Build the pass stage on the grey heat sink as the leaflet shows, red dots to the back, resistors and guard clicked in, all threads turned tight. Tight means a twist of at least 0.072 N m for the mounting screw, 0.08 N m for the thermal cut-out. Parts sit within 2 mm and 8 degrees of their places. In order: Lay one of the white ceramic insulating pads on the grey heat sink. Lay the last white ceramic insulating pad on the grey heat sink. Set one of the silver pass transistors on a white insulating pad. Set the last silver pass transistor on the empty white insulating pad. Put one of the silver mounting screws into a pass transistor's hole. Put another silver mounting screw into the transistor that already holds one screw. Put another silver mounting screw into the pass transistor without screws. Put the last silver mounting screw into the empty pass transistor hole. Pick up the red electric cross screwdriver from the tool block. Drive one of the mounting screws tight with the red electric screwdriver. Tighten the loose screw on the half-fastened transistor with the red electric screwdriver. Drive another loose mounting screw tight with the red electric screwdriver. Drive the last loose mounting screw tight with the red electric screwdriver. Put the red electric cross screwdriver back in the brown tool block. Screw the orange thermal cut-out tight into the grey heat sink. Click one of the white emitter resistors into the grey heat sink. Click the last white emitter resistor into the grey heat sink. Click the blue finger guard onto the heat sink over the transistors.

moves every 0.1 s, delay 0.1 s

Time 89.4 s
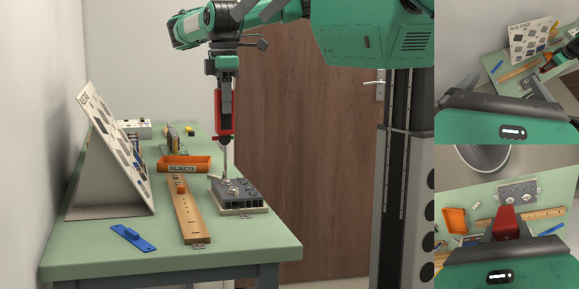C512 R505543554500600500518500402042e478495643 L513491475432564534545500589110e627509455

R500507502
hold
hold
hold
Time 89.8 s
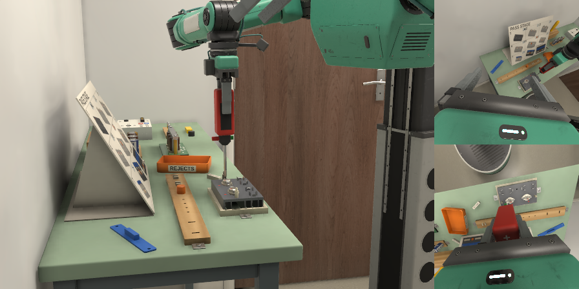C512 R505543554500600500518500402042e478495643 L513491474432564534545500589110e627509455

R500507502
hold
R500507502
hold
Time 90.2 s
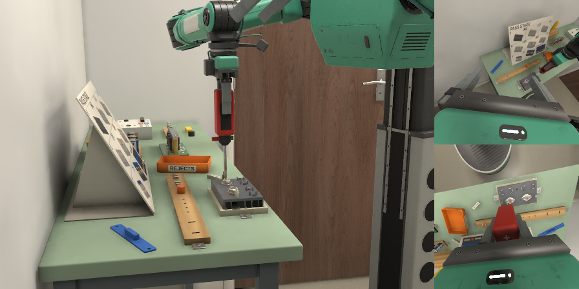C512 R505543554501600500518500402042e478495643 L513491474432564534545500589110e627509455

R500507502
hold
R500507502
hold
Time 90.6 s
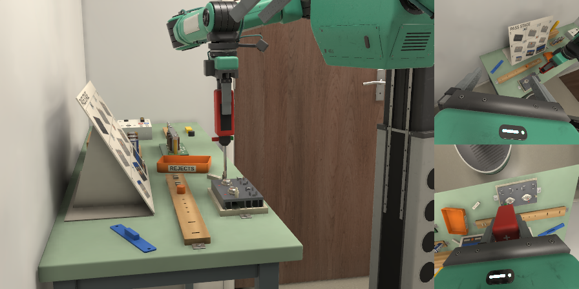C512 R505543554501600500518500402042e478495643 L513491474432564534545500589110e627509455

hold
hold
hold
hold
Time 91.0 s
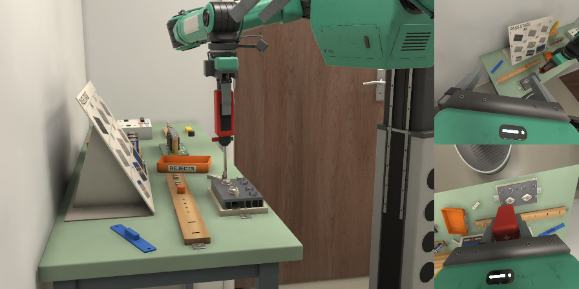C512 R505543554501600500518500402042e478495643 L513491474432564534545500589110e627509455

hold
hold
hold
R501506502
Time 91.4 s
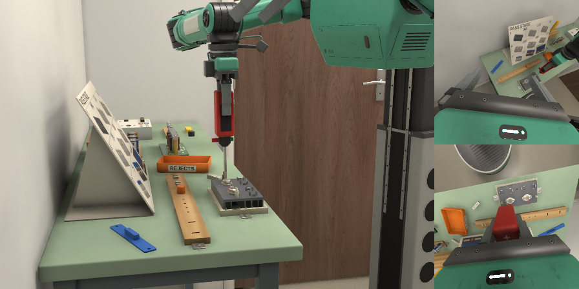C512 R505544554501600500518500402042e478496643 L513491474432564534545500589110e627509455

hold
hold
hold
hold
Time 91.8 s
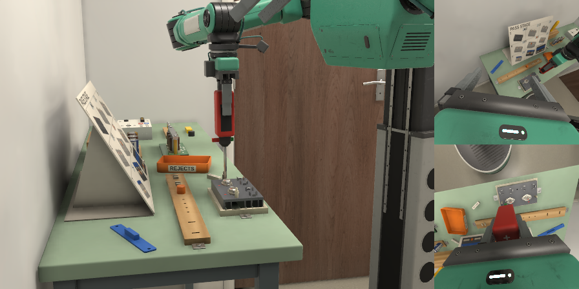C512 R505544554500600500519500402042e478496643 L513491475432564534545500589110e627509455

hold
hold
hold
hold
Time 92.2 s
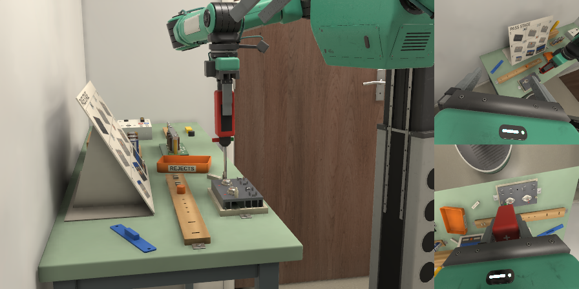C512 R505544554500600500520500402042e478496643 L513491475432564534545500589110e627509455

hold
R500505502500500500500
R500503502500499500500
R500501502500498500500
